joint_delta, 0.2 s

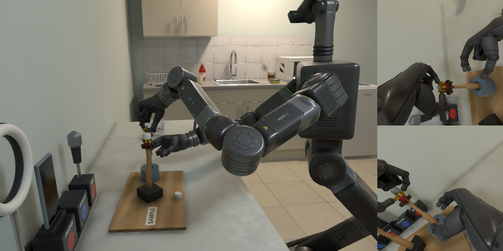R joints 50 -3 -66 72 -12 -24 136, 557 250 94, 16 96 -21, 99 -16 0, 42, tips 15 18 124, 24 75 125, 6 75 125, -10 40 67, -22 39 60. L joints 60 49 -36 105 47 -81 -10, 571 310 190, 30 39 -87, -81 58 -2, 15, tips 17 -26 107, 17 -67 109, 6 -45 64, -10 -43 56, -22 -42 51. Torso joints 269. Base. Camera 146 1078 453, 32 -91 -27, -95 -33 -1

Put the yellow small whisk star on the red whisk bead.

R500500500501500499500501t500500500i500499500m500500500r500500500l500500500 L520502506508511475502505t500504500i500497499m500500500r500500500l500500500
